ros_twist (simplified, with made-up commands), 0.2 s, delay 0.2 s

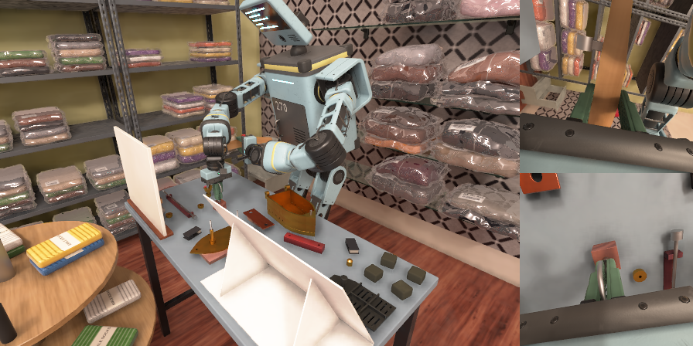R 490 112 58, 0 0 -100, 98 20 0, 4. L 322 -37 205, 1 -100 0, -1 0 100, 35. Base. Camera 816 1106 609, -42 -81 -40, -88 47 -3

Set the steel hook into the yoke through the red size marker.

right_twist: {linear: {x: -0.025, y: -0.018, z: 0.174}, angular: {x: 0.00, y: -0.01, z: -0.18}}
right_gripper: {position: 0.000}
left_twist: {linear: {x: 0.000, y: 0.000, z: 0.000}, angular: {x: 0.00, y: 0.00, z: 0.00}}
left_gripper: {position: 0.000}
cmd_vel: {linear: {x: 0.000, y: 0.000}, angular: {z: 0.00}}
